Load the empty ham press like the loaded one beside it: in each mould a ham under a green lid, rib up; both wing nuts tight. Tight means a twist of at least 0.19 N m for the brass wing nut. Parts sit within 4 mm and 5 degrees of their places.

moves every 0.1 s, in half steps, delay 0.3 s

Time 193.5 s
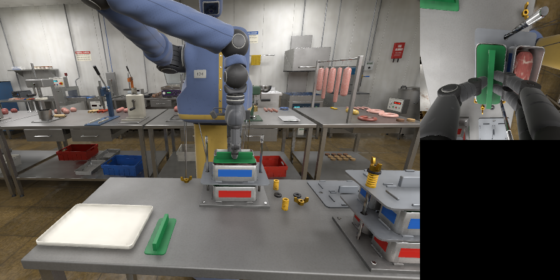C518 R524573427500600504506496600007t500485676i515514678m485515678e425442426

R502510501
R502510501
R502510501
R503510502
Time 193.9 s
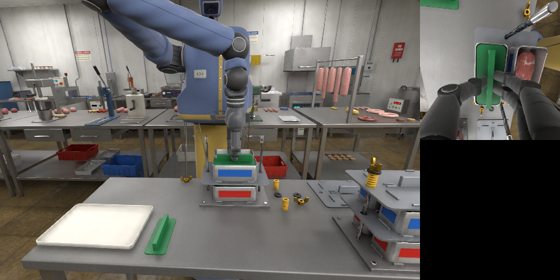C518 R524575427501600504505496600007t500485676i515514678m485515678e425444425

R503510502
R503508502
R502506501
R502498501
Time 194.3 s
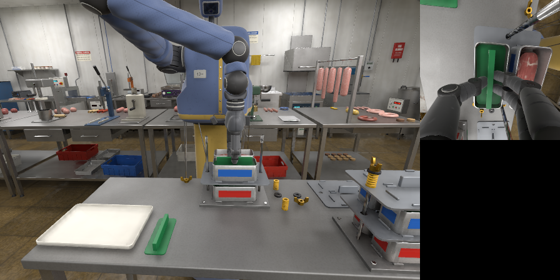C518 R524577427501600504506496600007t500485676i515514678m485515678e425445425

hold
hold
hold
hold
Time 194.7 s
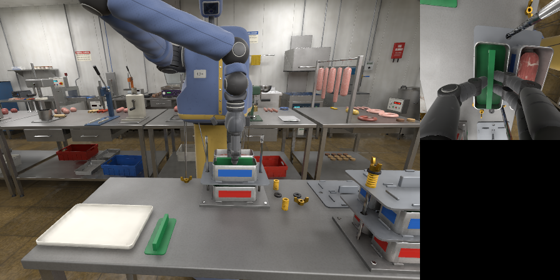C518 R524578427501600504506496600006t500486676i515514678m485515678e425446425

hold
Rt500508497i500493497m500493497
R503496502t500501500i500499500m500499500
R503494502t500499500i500501500m500501500
R503490502t500498500i500502500m500502500
R502482501t500497500i500503500m500504500
R502474501t500495500i500505500m500505500
R500472503t500495500
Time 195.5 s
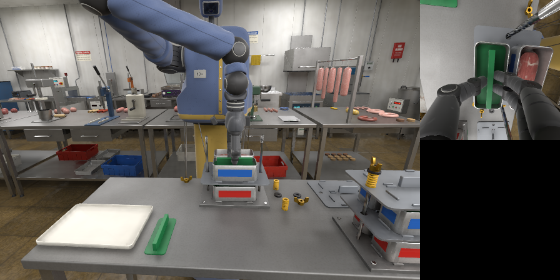C518 R524577427501600504506496600011t500483676i515516678m485516678e425446425

R503474502t500496500
Ri500502500
R503494502m500501500
hold
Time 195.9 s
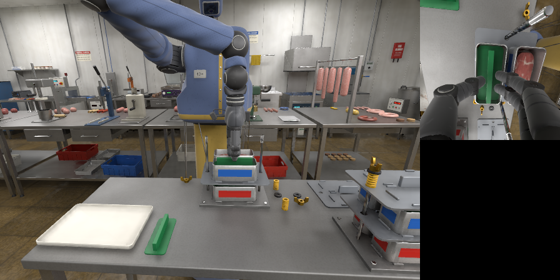C518 R524572427501600504506496600020t500478676i515521678m485521678e424442426

hold
R497474498500506500500
R487452490500514500500
R469442477500524500500
R452450464499532502500e443474523
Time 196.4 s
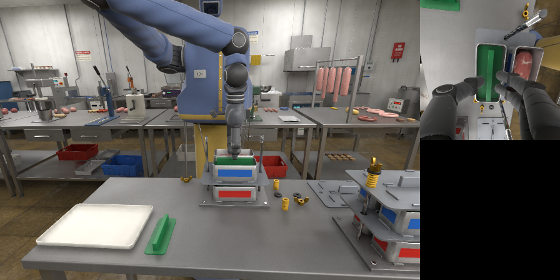C518 R524571427501600504506496600022t500477676i515522678m485522678e424442426

R440470456499536502500e440488520
R439494455500536500500e442508514
R445516457502536501500
R450528460500538503500
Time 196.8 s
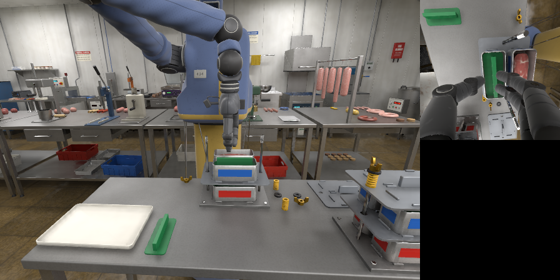C518 R515560421501600503525497597022t500477676i515522678m485522678e412436431

R457538468499538502500
R460538470497536500500
R462542474499536502500
R462544474499536502500
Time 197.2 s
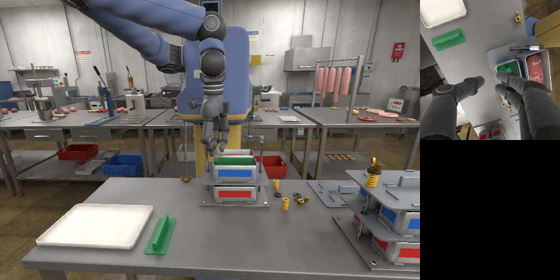C518 R505564413502600504547496588022t500477676i515522678m485522678e404440432

R463546473499536502500
R463544473499536502500e472536501
R465542474499538502500e473534503
R465542474497538500500e470540503
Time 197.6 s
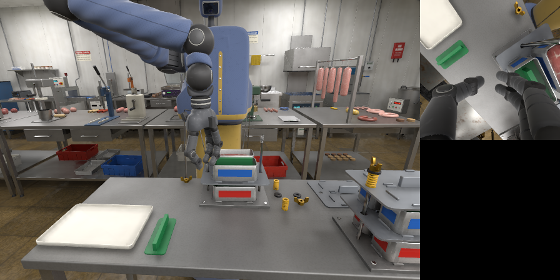C518 R496573407502600503569496572022t500477676i515522678m485522678e397448432

R461540471497536500500e469540505
R459540472499536502500e472540504
R457540468499536502500e471540506
R455540467500536500500e470538507
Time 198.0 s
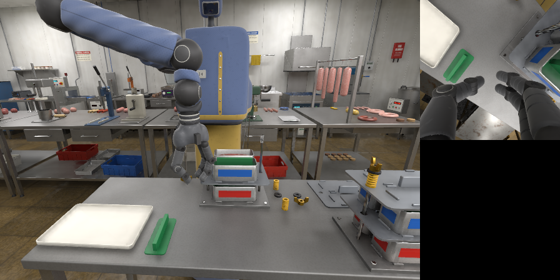C518 R486584399503600502588497548022t500477676i515522678m485522678e389458433

R449538462499538502500
R445538460499536502500
R445542460499534502500
R447546461497532500500
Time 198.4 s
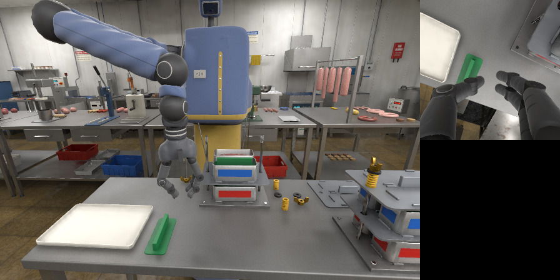C518 R476593392503600502597497522022t500477676i515522678m485522678e384465434

R463546473497524500500
R479536485499514502500
R492520494499506502500
hold
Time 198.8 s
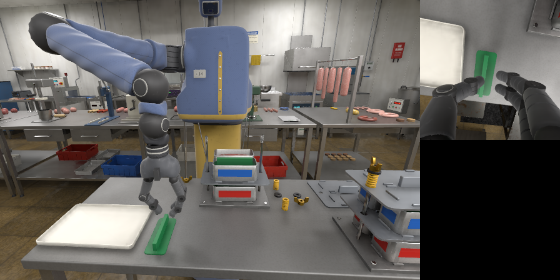C518 R464603383503600501600497498022t500477676i515522678m485522678e379474436

hold
hold
hold
hold
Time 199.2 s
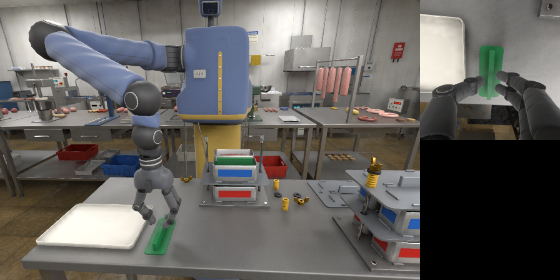C518 R462607381502600500600498494022t500477676i515522678m485522678e378476435

R504516501e505508496
R504532501
R503536502500500500500
R503528502
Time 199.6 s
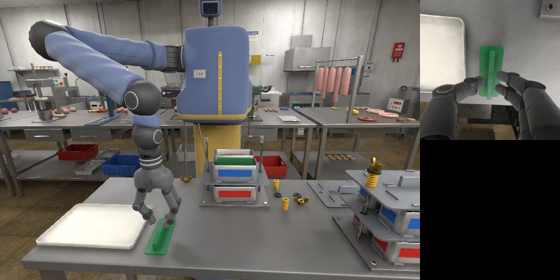C518 R462607381502600500600498494022t500477676i515522678m485522678e378476436

R503516502
hold
R502496501
hold
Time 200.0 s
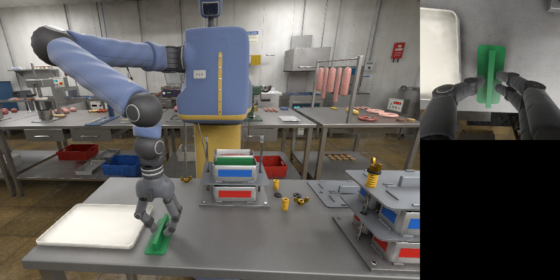C518 R463614381502600500600498494022t500477676i515522678m485522678e380480435

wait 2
Rt500504500i500495500m500495500
hold
Rt500504500i500495500m500495500
Rt500504500i500495500m500495500
Rt500504500i500495500m500495500
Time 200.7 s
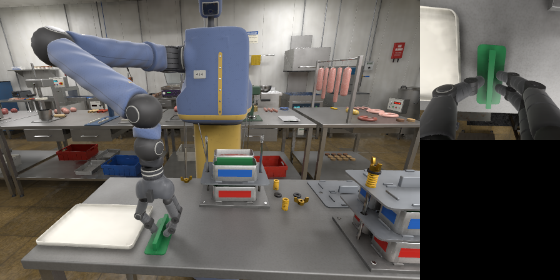C518 R463614381502600500600498494018t500479676i515520678m485520678e380480435

Rt500504500i500495500m500495500
Rt500502499i500498499m500498499
Rt500508496i500494497m500494497
Rt500513494i500490495m500490495
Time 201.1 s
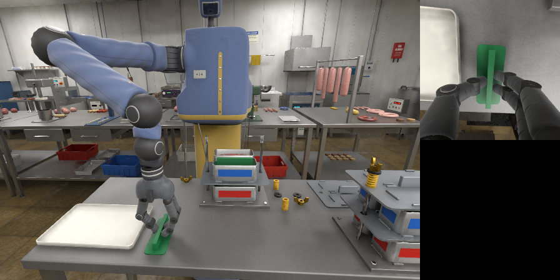C518 R463614381502600500600498494009t500483677i515515679m485515679e380480435

Rt500515493i500489495m500489495
Rt500514494
hold
hold
hold
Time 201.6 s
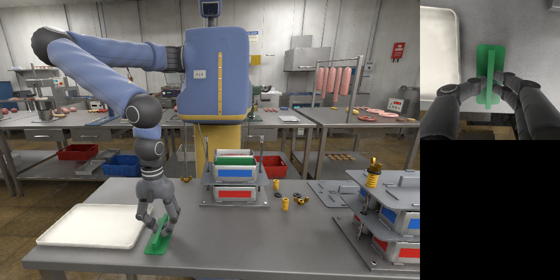C518 R463614381502600500600498494007t500484676i515513678m485513677e380480435

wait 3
R515472503500496500500
R531448505500490500500
R557432510500480500500e530458487
R577432514500474500500e547454480
R591430515500468500500
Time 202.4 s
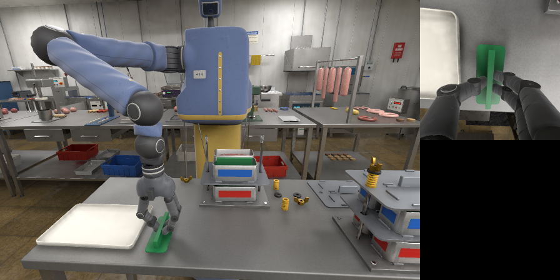C518 R464611381503600500600497496007t500484676i515513678m485513677e380479434

R597436517500464500500
R597440517500462500500
R596444518502462501500e571460478
R591446518503462500500e571460481
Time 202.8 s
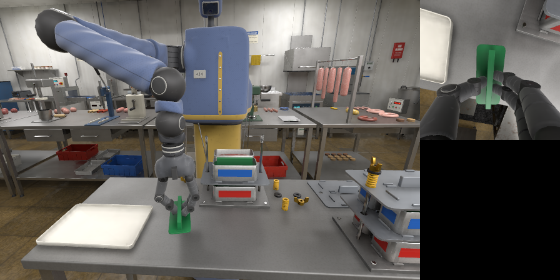C518 R480597384503600500599497516007t500484676i515513678m485513677e389469431

R587444520501462498500e565460486
R582444523500462500500
R576442529500460500500
R568438535500460500500
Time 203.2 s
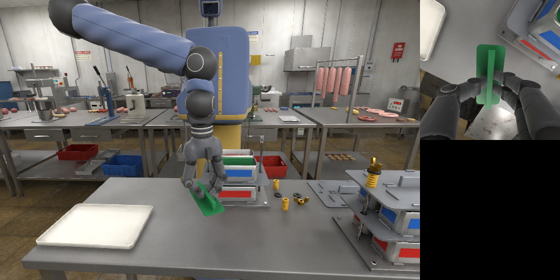C518 R500586388502600502590497543007t500484676i515513678m485513677e404461426

R561434542501460498500
R547432554501462498500
R530438567500462500500e513450512
R521450583500462500500e508454513
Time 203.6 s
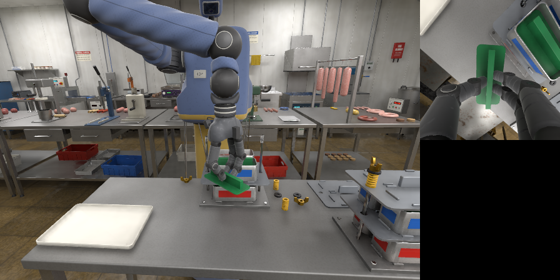C518 R515574394502600502574498567007t500484676i515513678m485513677e416451425

R519466596502460501500e504464511
R517484602503460500500e505480506
R518496607503462500500
R514506610502464501500
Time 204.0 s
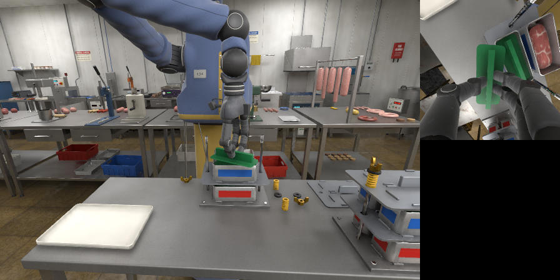C518 R522562412501600502549498587007t500484676i515513678m485513677e420438428

R511514613502464501500
R510522607503468500500e519506494
R510530597503472500500
R508536570502480501500
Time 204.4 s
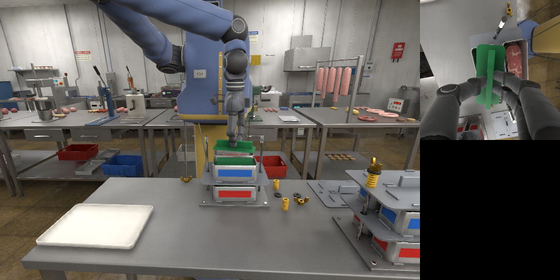C518 R524563435500600502523498597007t500484676i515513678m485513677e424437428

R507538540500488500500
R504524518
hold
hold
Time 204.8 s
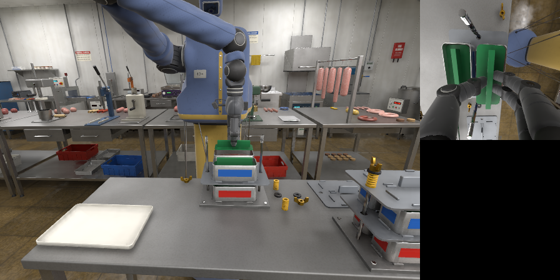C518 R525569450500600502508498600007t500484676i515513678m485513677e429439426

hold
hold
R503504500503500500500
R504508498
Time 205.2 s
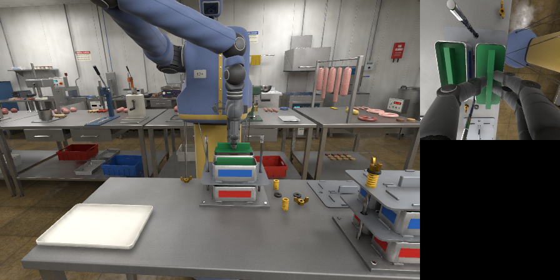C518 R525571451500600502507498600007t500484676i515513678m485513677e430441425

R503510500502500501500
R502510501
R502510501
R502510501
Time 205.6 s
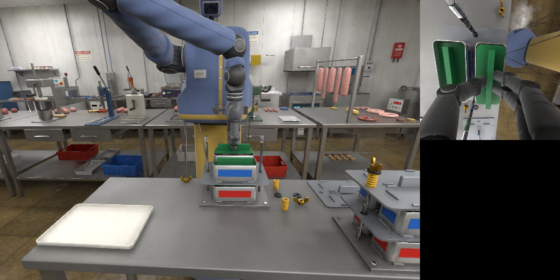C518 R525573450500600504507496600007t500484676i515513678m485513677e429442425

R502510504
R503510502
R503508502
R503508502
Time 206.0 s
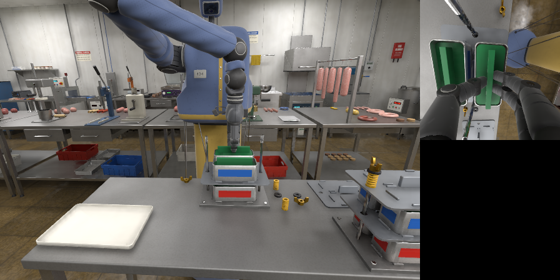C518 R525575450500600504507496600007t500484676i515513678m485513677e430444424

R503508502
R503508502
R503506502
R502498501
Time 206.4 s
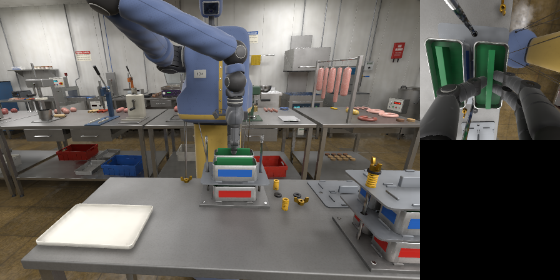C518 R525578450500600504507496600006t500484676i515513677m485513677e431447424

hold
hold
R503498502
hold
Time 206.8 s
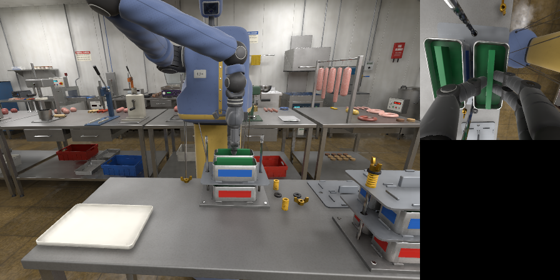C518 R525578450500600504507496600006t500484675i515514677m485513677e431447423

hold
Rt500507497i500495498m500495498
R503496502t500501500i500499500m500499500
R503494502t500498500i500501500m500501500
R502490501t500497500i500502500m500502500
R502482501t500497500i500504500m500504500
R503474502t500496500i500506500m500506500
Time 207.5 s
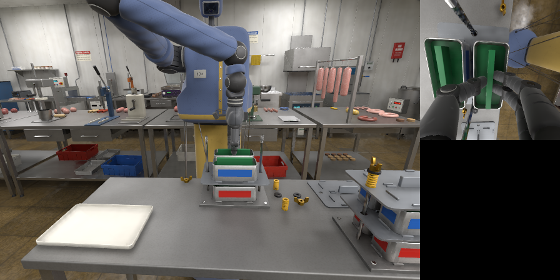C518 R526578450500600504507496600009t500483676i515515678m485515678e431447424

R503472502
R503476502t500497500
R502484501i500502500m500502500
hold
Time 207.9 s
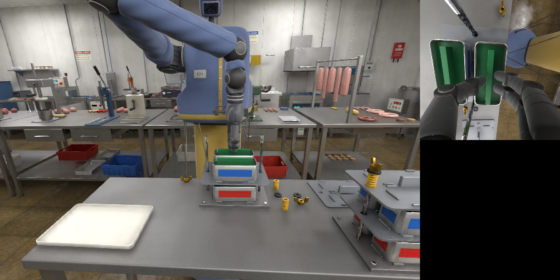C518 R526574450500600504507496600018t500479676i515519678m485519678e430444424

hold
hold
hold
hold
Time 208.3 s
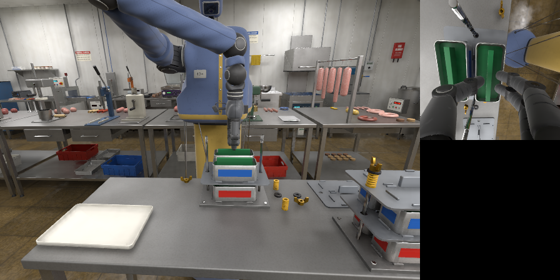C518 R525571450500600504507496600022t500477676i515522678m485522678e429442425

R503500502
hold
R503500502
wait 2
R503472502
R503444502
R503418502e479442525
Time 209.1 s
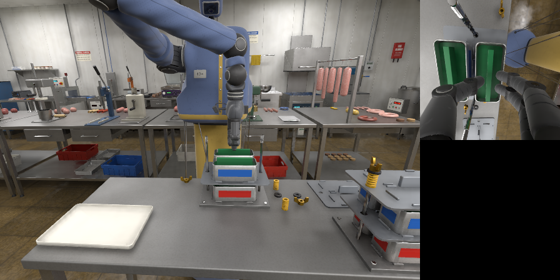C518 R526572450500600504507496600022t500477676i515522678m485522678e430443425

R502404504e477434531
R502398501e475432534
R503404500e475440531
R504424501e479454525
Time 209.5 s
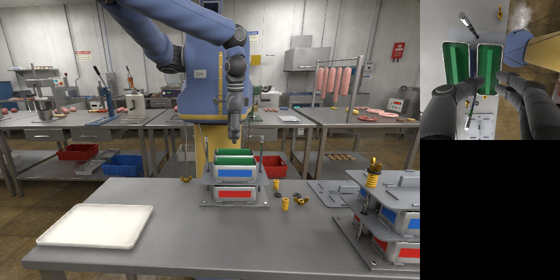C518 R526562450500600504507496600022t500477676i515522678m485522678e428435428

R504444501e487468518
R504470501
hold
hold
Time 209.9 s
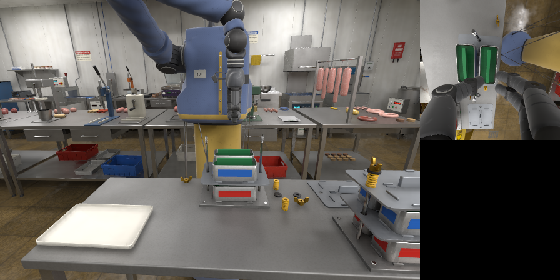C518 R526542451500600503507497600022t500477676i515522678m485522678e424422435

hold
B500500501
B499500508
B497500523
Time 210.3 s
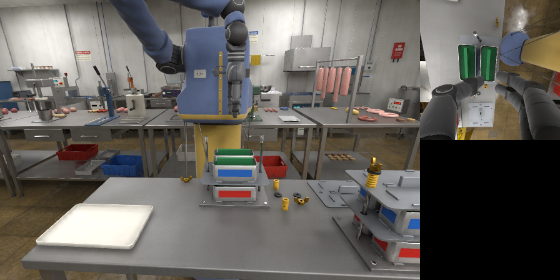C518 R526539450500600504507496600022t500477676i515522678m485522678e423420436

B495500539
B494501553
B493501563
B492501569
